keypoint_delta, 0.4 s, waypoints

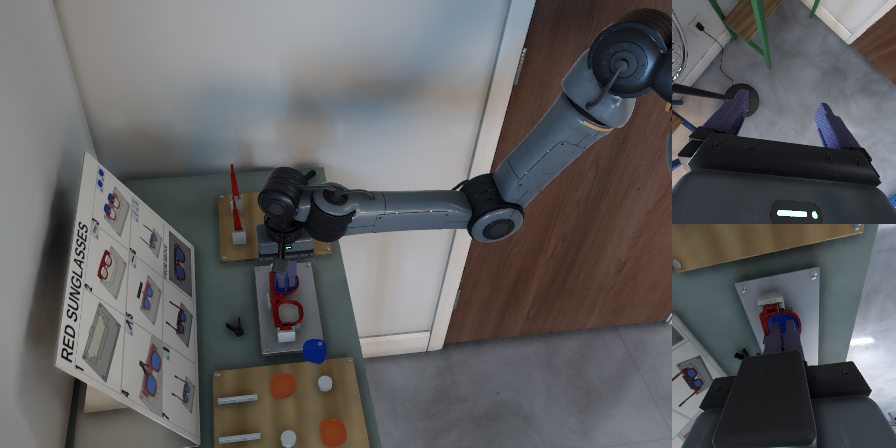R -56 944 787, 0 100 0, 99 0 16, 8. L 407 865 289, -35 85 39, 78 3 63, 94. Base. Camera 1811, 3 71 70, 100 -4 0

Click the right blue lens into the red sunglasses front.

R503512500496500500505500502 L501500500 B500500500
